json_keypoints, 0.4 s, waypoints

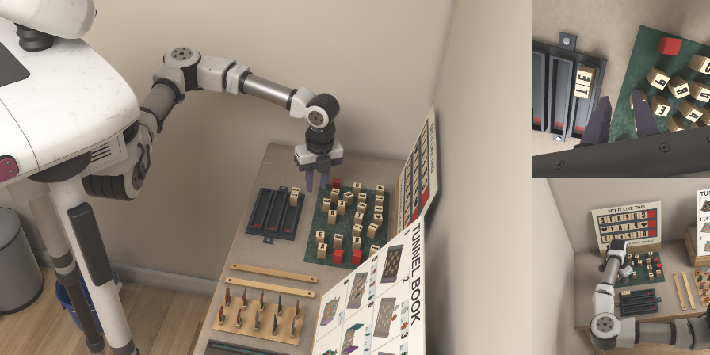R 704 -118 71, -1 0 -100, 92 -39 0, 27. Base. Camera -41 -838 966, 48 59 -65, 78 -63 0
{"arm": {"points": [704.8, -118.2, 191.0, 682.5, -109.2, 71.1, 725.7, -127.7, 70.9]}, "base": [0.0, 0.0, 0.000]}

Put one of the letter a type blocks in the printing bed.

{"arm": {"points": [775.8, -173.3, 191.5, 753.8, -182.5, 71.5, 796.9, -163.8, 71.4]}, "base": [-0.2, -0.1, 0.000]}
